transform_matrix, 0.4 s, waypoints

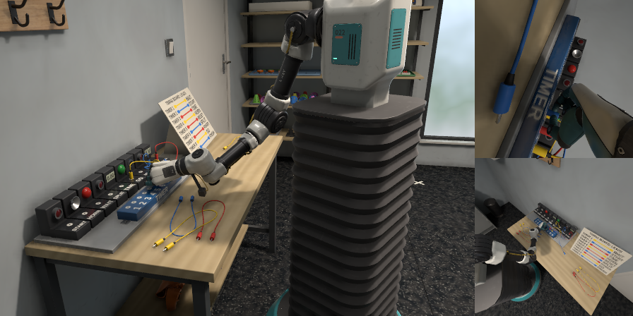R 385 -560 777, -8 -90 -42, 100 -10 1, 1, tips 16 34 107, 18 55 110, 7 45 63, -10 43 56, -22 41 51. Base. Camera 1054 544 1307, -66 -67 -34, -70 71 -3
matrix: 0.047 0.995 -0.084 0.385 0.416 -0.095 -0.905 -0.560 -0.908 0.007 -0.418 0.777; gripper: 0.001; thumb: 0.016 0.034 0.107; index: 0.018 0.055 0.110; middle: 0.007 0.045 0.063; ring: -0.010 0.043 0.056; little: -0.022 0.041 0.051
base: 0.000 0.000 0.000

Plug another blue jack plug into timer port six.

matrix: 0.042 0.995 -0.086 0.385 0.416 -0.095 -0.904 -0.560 -0.908 0.002 -0.418 0.777; gripper: 0.004; thumb: 0.016 0.031 0.107; index: 0.018 0.058 0.110
